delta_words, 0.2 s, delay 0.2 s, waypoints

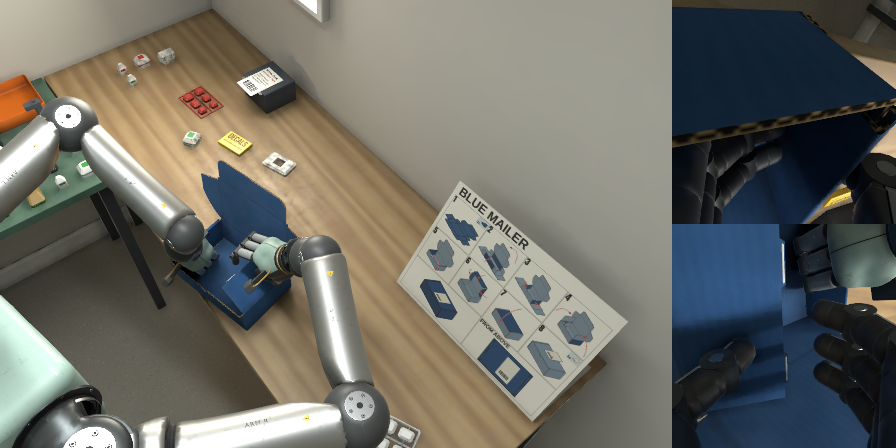R -183 1065 691, -58 71 40, -58 -70 42, 38, tips 0 -28 144, 23 26 146, 0 27 146, -23 27 146. L -335 1171 783, -11 88 47, -77 -37 51, 4, tips 0 15 145, 23 -7 143, 0 -7 143, -23 -6 144. Base. Camera 1200, 0 80 60, 100 0 0

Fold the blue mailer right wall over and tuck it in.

R right 7 down 5 near 4 tipaway 0 close 3t500500500i500501500m500499500r500500500 L left 1 down 3 away 1 tipleft 1 close 4t500467480i500510496m500516492r500508498 B500500500
